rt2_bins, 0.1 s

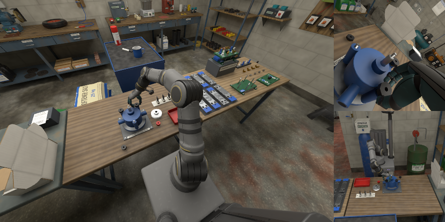R 527 84 131, 0 0 -100, 10 100 0, 29, tips 13 18 105, 21 60 105, 5 59 105. Base. Camera 9 124 659, 56 -28 -78, -45 -89 0

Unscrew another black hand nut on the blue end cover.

0 128 128 128 128 128 85 132 128 128 128 128 128 128 128 128 128 128 128 128
